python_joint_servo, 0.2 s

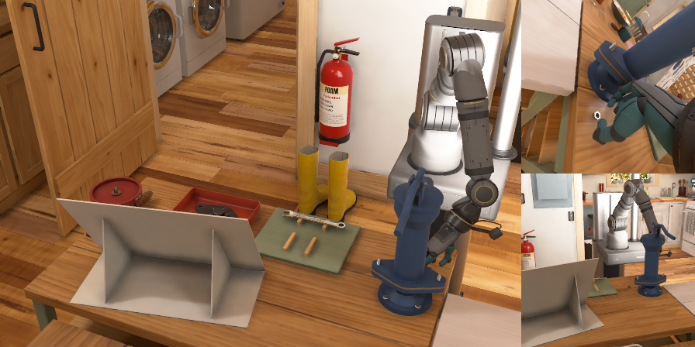R joints -14 28 15 129 99 -43 -46, 413 79 25, -4 -8 -100, 79 -61 1, 16, tips 14 18 91, 14 57 92, 5 37 62. Torso joints 565. Base. Camera 1646 207 1035, -77 -36 -53, -41 91 -2
arm.servo_j([-0.241, 0.494, 0.267, 2.247, 1.727, -0.756, -0.799])
arm.gripper.move(0.016)
arm.move_thumb(0.014, 0.018, 0.091)
arm.move_index(0.014, 0.057, 0.092)
arm.move_middle(0.005, 0.037, 0.062)
torso.move(0.565)
base.move(0.000, 0.000, 0.000)

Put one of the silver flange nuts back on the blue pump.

arm.servo_j([-0.224, 0.499, 0.259, 2.254, 1.720, -0.717, -0.753])
arm.gripper.move(0.012)
arm.move_thumb(0.014, 0.021, 0.091)
arm.move_index(0.014, 0.055, 0.091)
